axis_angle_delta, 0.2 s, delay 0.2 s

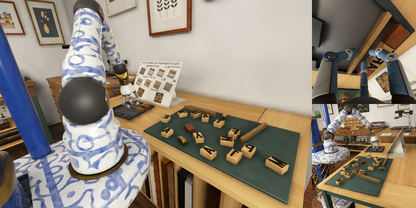R 434 390 35, 22 4 -97, 96 15 22, 33, tips 0 -28 146, 20 11 146, -19 11 147. Base. Camera -40 -371 372, 62 70 -36, 73 -68 -7

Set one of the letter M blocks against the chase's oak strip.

position: 0.2 0.1 0.7; rotation: 0.15 -0.99 0.00 16.9; gripper: 3.8; thumb: 0.0 -0.8 0.0; index: 0.0 0.0 0.0; middle: 0.0 0.0 0.0
base: 0.0 0.0 0.0
